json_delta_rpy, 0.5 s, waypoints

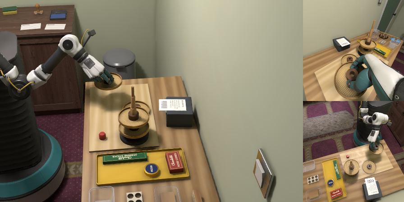R 549 -373 135, 49 17 -86, 33 -95 -1, 35, tips 15 20 124, 24 69 125, 6 70 125, -10 42 56, -22 41 51. Base. Camera 349 -1749 1095, 22 75 -62, 96 -28 0

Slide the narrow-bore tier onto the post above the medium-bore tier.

{"arm": {"position": {"x": 26.2, "y": -129.6, "z": 145.4}, "rotation": {"roll": -0.1, "pitch": -0.4, "yaw": -16.9}, "grip": 0.21, "thumb": {"thumb_x": 0.9, "thumb_y": 16.4, "thumb_z": -3.7}, "index": {"index_x": -1.1, "index_y": -7.8, "index_z": -1.9}, "middle": {"middle_x": -0.2, "middle_y": -7.8, "middle_z": -2.7}, "ring": {"ring_x": -0.5, "ring_y": -0.5, "ring_z": 0.6}, "little": {"little_x": 0.7, "little_y": -0.8, "little_z": 0.6}}}
